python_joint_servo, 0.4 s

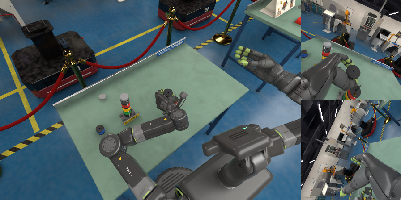R joints 49 115 27 133 -84 66 -20, 292 -268 562, 80 59 7, 59 -76 -27, 96, tips 15 -12 123, 21 106 124, 4 106 125, -13 107 122, -28 104 102. L joints 90 12 -74 121 28 -101 148, 463 -94 256, 48 -69 -53, -82 -57 0, 42, tips 15 -18 124, 24 -75 125, 6 -75 125, -10 -43 56, -22 -42 51. Torso joints 258. Base. Camera 78 272 970, 47 -31 -83, -54 -84 1
right.servo_j([0.861, 2.015, 0.472, 2.315, -1.468, 1.148, -0.350])
right.gripper.move(0.096)
right.move_thumb(0.015, -0.012, 0.123)
right.move_index(0.021, 0.106, 0.124)
right.move_middle(0.004, 0.106, 0.125)
right.move_ring(-0.013, 0.107, 0.122)
right.move_little(-0.028, 0.104, 0.102)
left.servo_j([1.573, 0.214, -1.295, 2.112, 0.487, -1.758, 2.578])
left.gripper.move(0.042)
left.move_thumb(0.015, -0.018, 0.124)
left.move_index(0.024, -0.075, 0.125)
left.move_middle(0.006, -0.075, 0.125)
left.move_ring(-0.010, -0.043, 0.056)
left.move_little(-0.022, -0.042, 0.051)
torso.move(0.258)
base.move(0.000, 0.000, 0.000)

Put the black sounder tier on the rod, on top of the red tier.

right.servo_j([0.863, 2.013, 0.472, 2.314, -1.468, 1.149, -0.351])
left.servo_j([1.580, 0.136, -1.298, 2.051, 0.496, -1.781, 2.581])
left.gripper.move(0.027)
left.move_thumb(0.017, -0.044, 0.118)
left.move_index(0.023, -0.064, 0.123)
left.move_middle(0.006, -0.063, 0.122)
left.move_ring(-0.011, -0.042, 0.056)
left.move_little(-0.021, -0.042, 0.051)
